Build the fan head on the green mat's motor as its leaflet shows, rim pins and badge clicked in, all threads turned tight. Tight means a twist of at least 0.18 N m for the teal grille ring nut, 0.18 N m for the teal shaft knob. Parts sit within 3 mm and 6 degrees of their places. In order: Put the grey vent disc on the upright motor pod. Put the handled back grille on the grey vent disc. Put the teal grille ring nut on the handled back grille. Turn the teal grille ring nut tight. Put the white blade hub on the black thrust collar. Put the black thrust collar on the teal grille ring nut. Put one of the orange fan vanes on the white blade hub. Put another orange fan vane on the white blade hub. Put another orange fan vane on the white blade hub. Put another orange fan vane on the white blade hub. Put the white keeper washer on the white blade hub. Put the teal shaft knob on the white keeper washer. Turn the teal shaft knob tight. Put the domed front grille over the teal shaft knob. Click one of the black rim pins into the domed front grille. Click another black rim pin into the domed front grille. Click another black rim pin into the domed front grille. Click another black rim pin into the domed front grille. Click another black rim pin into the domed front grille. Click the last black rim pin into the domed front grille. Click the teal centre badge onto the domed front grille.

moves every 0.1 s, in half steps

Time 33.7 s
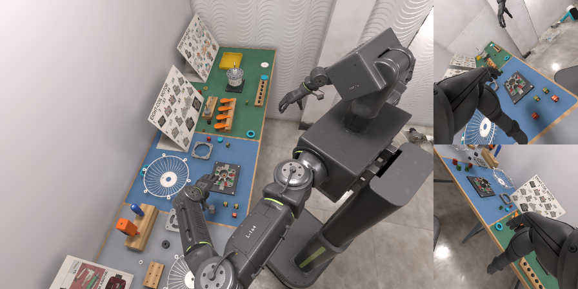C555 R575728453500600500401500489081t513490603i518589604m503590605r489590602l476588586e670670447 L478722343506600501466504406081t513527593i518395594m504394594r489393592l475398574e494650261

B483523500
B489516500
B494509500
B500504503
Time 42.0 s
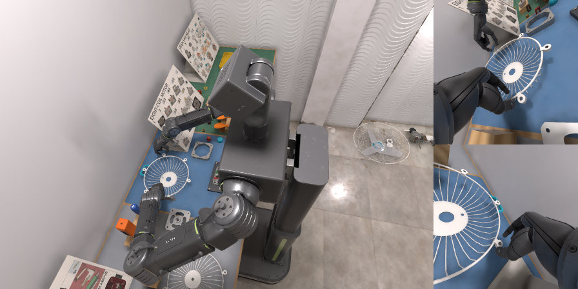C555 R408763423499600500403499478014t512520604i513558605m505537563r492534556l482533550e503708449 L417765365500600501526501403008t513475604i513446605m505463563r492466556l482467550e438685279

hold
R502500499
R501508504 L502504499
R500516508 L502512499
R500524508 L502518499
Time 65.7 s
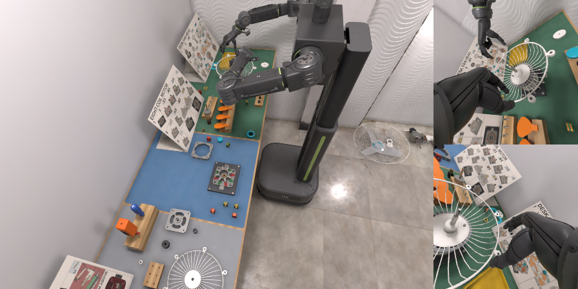C555 R502729587491600499407492465066t513499604i520577606m505579605r491534556l482533550e600680606 L513725533491600500533503406008t512475604i513445605m505463562r491466555l482467550e502676440

R525484376501472498500i500500499m500497500 L494390464
R529484366499470498500t500505501m500498501 L493382462
R530482362499470498500t500501500i500500499m500499500 L493376462
R530484362499470498500i500499500m500499500 L493374462
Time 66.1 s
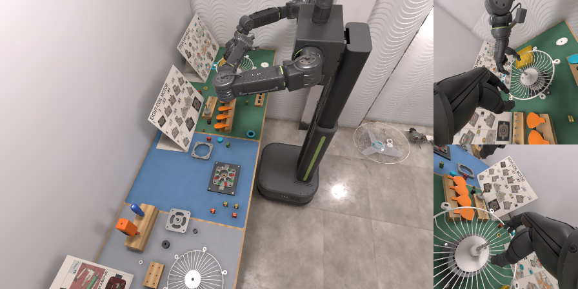C555 R506727567493600498413493451061t513503605i520578605m505577605r491534556l482533550e599682605 L511708528491600500533503406008t512475604i513445605m505463562r491466555l482467550e499664434

R529484360501470498500 L493374462e492418465
R529484360501470498500t500499500e453540474 L492376461e496396466
R529488360501470496500 L493382462e500400466
R530494362499470496500 L496394466e505416467
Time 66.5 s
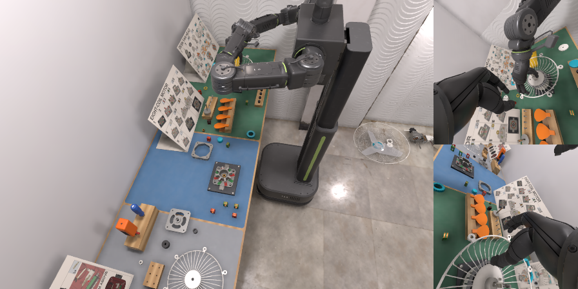C555 R511724541495600498424495435062t513502604i520577605m505577605r491534556l482533550e592689601 L510685521491600500533503406008t512475604i513445605m505463562r491466555l482467550e498649428

R528504362499470498500 L496412474e509428474
R528518364499470498500 L498438480e510436478
R527534367501470498500 L498464488
R528546371501470498500
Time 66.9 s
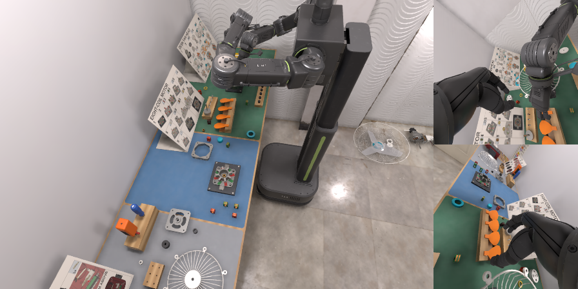C555 R516728518497600498437496423062t513502604i520577605m505577605r491534556l482533550e582699592 L509675519491600500533503406008t512475604i513445605m505463562r491466555l482467550e499638424

R527556373501472498500
R527560375500472500500
R528562377500474500500
R528564379500474500500
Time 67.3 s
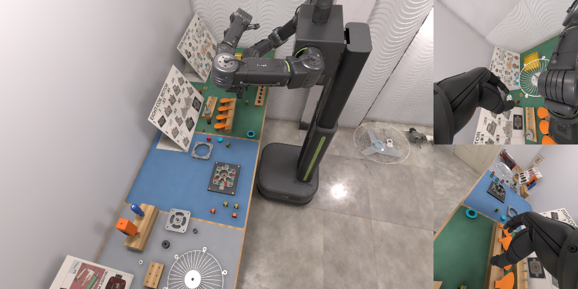C555 R520739497498600498450497413062t513502604i520577605m505577605r491534556l482533550e575709579 L509675518491600500533503406008t512475604i513445605m505463562r491466555l482467550e500637424

R528564379502474499500 L504498499
R526564377502474499500
R526564377500474500500
R525564380500474500500
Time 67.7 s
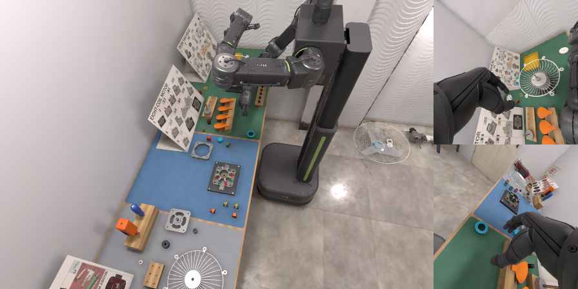C555 R524750476499600499464499407062t513502604i520577605m505577605r491534556l482533550e570715564 L509675518491600500533503406008t512475604i513445605m505463562r491466555l482467550e499637424

R525568388500474500500
R523572401500478500500
R518578428500484500500
R512582457
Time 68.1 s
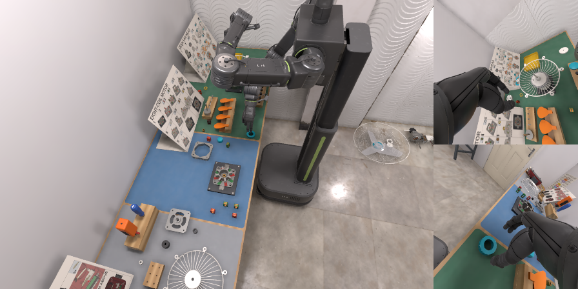C555 R527763460500600500476500403062t513502604i520577605m505577605r491534556l482533550e567719549 L509675518491600500533503406008t512475604i513445605m505463562r491466555l482467550e499637424

R507574481500496500500
R503560497
R502536501
hold
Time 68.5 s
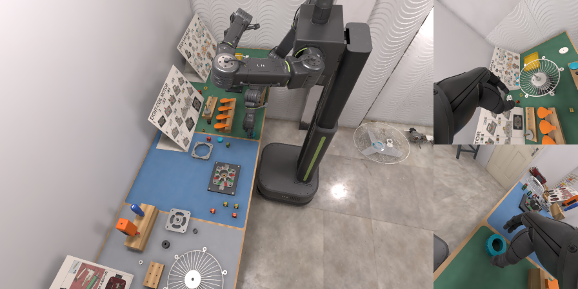C555 R528772459500600500477500403062t513502604i520577605m505577605r491534556l482533550e568720546 L509675518491600500533503406008t512475604i513445605m505463562r491466555l482467550e499637424

R502504501
hold
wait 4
R501500504 L503500503
hold
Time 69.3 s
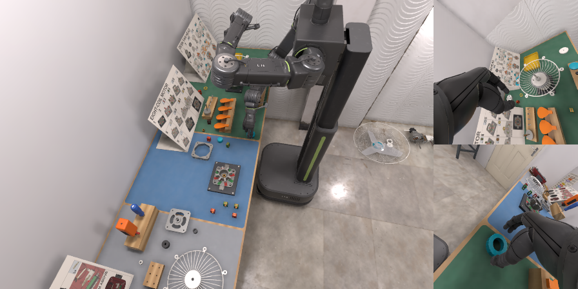C555 R528773459500600500477500403062t513502604i520577605m505577605r491534556l482533550e568720546 L509675518491600500533503406008t512475604i513445605m505463562r491466555l482467550e499637424

hold
hold
L504498501
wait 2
R502506501
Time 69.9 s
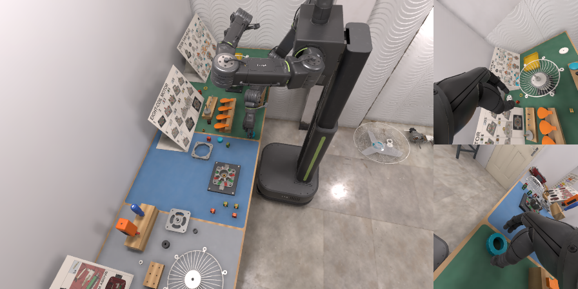C555 R528773459500600500477499403062t513502604i520577605m505577605r491534556l482533550e568720546 L509675519491600500533503406008t512475604i513445605m505463562r491466555l482467550e499637424

R502516501
R502520501
R502520499
R502516499
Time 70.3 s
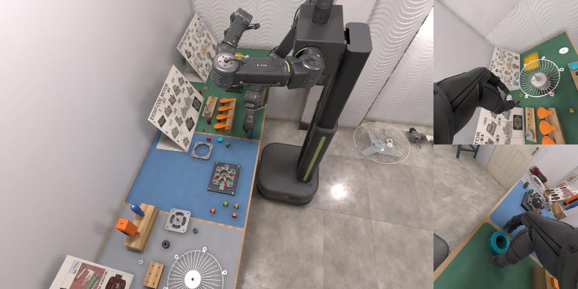C555 R528776459500600500477500403062t513502604i520577605m505577605r491534556l482533550e569720546 L509675519491600500533503406008t512475604i513445605m505463562r491466555l482467550e499637424

R500514500
hold
hold
hold
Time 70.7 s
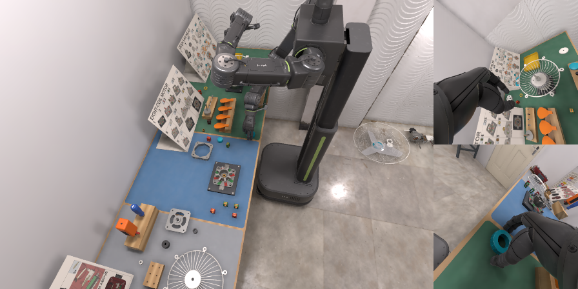C555 R528777459500600499477499403062t513502604i520577605m505577605r491534556l482533550e569721545 L509675519491600500533503406008t512475604i513445605m505463562r491466555l482467550e499637424

Rt500503500i500498500m500497500
Rt500505500i500496500m500495500
Rt500505500i500496500m500495500
Rt500505500i500496500m500495500
Rt500505500i500496500m500495500
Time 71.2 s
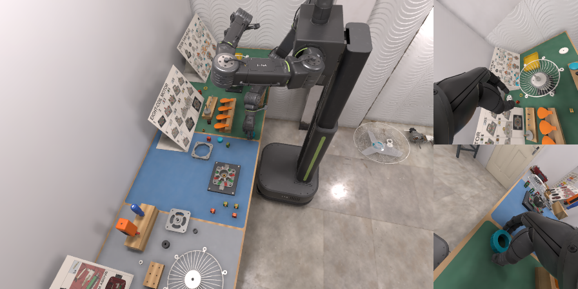C555 R528777459500600499477499403053t513507604i520573605m505571605r491534556l482533550e569721545 L509675519491600500533503406008t512475604i513445605m505463562r491466555l482467550e499637424

Rt500505500i500495500m500495500
Rt500505500i500495500m500495500
Rt500504500i500495500m500495500
Rt500504500i500495500m500495500
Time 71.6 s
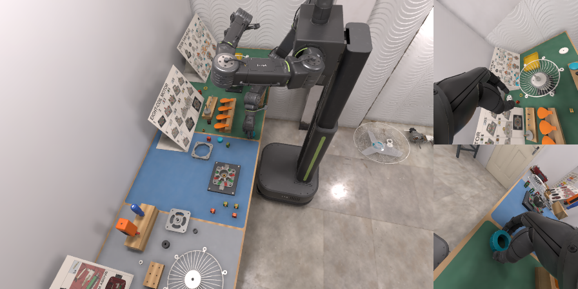C555 R528777459500600499477499403043t513511604i520567605m505566605r491534556l482533550e569721545 L509675519491600500533503406008t512475604i513445605m505463562r491466555l482467550e499637424

Rt500499500i500495500m500501500
Rt500504500i500499500m500498500
Rt500512498i500496499m500495498r500500498l500500498
Rt501520497i499493499m500491498
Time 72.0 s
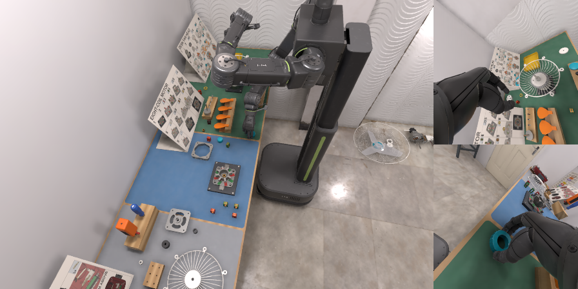C555 R528777459500600499477499403040t513512604i520565605m505565605r491534555l482533549e569721545 L509675519491600500533503406008t512475604i513445605m505463562r491466555l482467550e499637424

Rr500500497l501500498
Rt501519497i499490499m500490498l501500498
Rr500500498
Rr500500498l500500498
Rr500500498l500500498
hold
Rr500500498l500501498
hold
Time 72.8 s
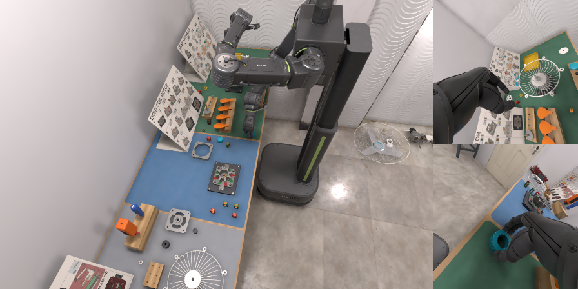C555 R528777459500600499477499403039t513513605i520565606m505565605r492534550l482534545e569721545 L509675519491600500533503406008t512475604i513445605m505463562r491466555l482467550e499637424

R502490501
R502472501t502519496r500501498l500501499
R502450501
R502428499
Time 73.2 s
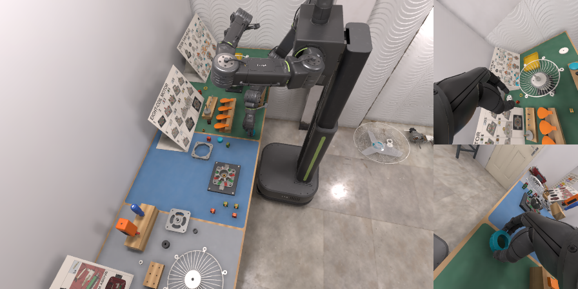C555 R528772459500600499477499403039t513513605i520565606m505565605r492534548l482535544e569720546 L509675519491600500533503406008t512475604i513445605m505463562r491466555l482467550e499637424

R501416510
R498412528
R491418555500498500500
R487428583500496500500
